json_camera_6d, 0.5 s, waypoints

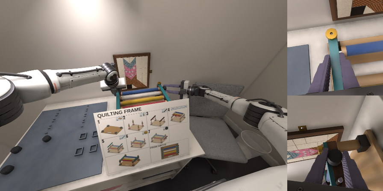R 169 -58 748, -83 -14 54, 7 93 35, 33. L -178 -12 655, -10 35 93, 98 -14 16, 21. Base. Head -17 40. Camera 563, 0 -77 -64
{"right": {"position": [0.169, -0.058, 0.748], "rotation": [0.548, -0.334, 0.767, 0.072, 0.932, 0.355], "gripper": 0.033}, "left": {"position": [-0.178, -0.012, 0.655], "rotation": [-0.187, -0.927, 0.325, 0.977, -0.141, 0.159], "gripper": 0.021}, "base": [0.000, 0.000, 0.000], "head": [-0.300, 0.700]}

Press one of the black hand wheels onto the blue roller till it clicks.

{"right": {"position": [0.166, -0.058, 0.746], "rotation": [0.550, -0.330, 0.767, 0.073, 0.934, 0.350], "gripper": 0.044}, "left": {"position": [-0.178, -0.012, 0.655], "rotation": [-0.183, -0.928, 0.324, 0.977, -0.135, 0.164], "gripper": 0.033}, "base": [0.000, 0.000, 0.000], "head": [-0.300, 0.700]}
